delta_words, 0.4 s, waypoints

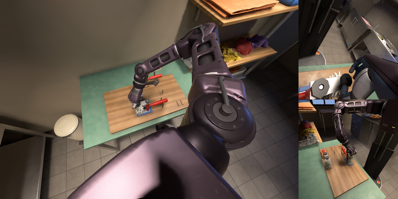R -65 553 271, 0 100 1, -47 1 -89, 21, tips 14 16 90, 14 62 92, 6 37 62, -8 34 54, -18 33 49. Base. Head -39 62. Camera 710, 0 88 47, 100 0 0

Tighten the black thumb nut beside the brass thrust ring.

R up 3 near 2 ccw 48t500500500i500500500m500500500r500500501l500499501 B500500500
